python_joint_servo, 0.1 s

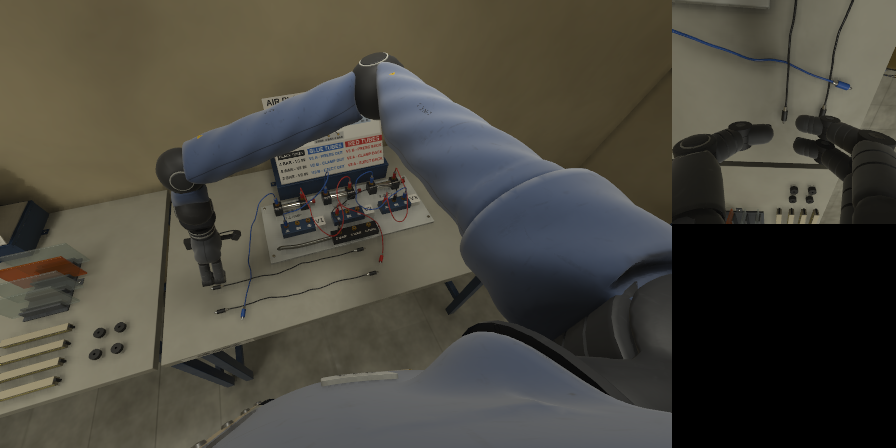R joints 83 6 -103 102 -69 -10 4, 590 208 97, -2 15 -99, -100 0 2, 24, tips 0 -24 159, 15 22 160, -15 22 160. Torso joints 884. Base. Head -16 53. Camera 129 -23 829, 57 -17 -80, -28 -96 0
arm.servo_j([1.446, 0.110, -1.805, 1.788, -1.199, -0.177, 0.074])
arm.gripper.move(0.024)
arm.move_thumb(0.000, -0.024, 0.159)
arm.move_index(0.015, 0.022, 0.160)
arm.move_middle(-0.015, 0.022, 0.160)
torso.move(0.884)
base.move(0.000, 0.000, 0.000)
head.move(-0.287, 0.929)

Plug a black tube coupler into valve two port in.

arm.servo_j([1.387, 0.071, -1.822, 1.706, -1.176, -0.183, 0.022])
arm.move_thumb(0.000, -0.025, 0.159)
arm.move_index(0.015, 0.022, 0.161)
head.move(-0.286, 0.929)
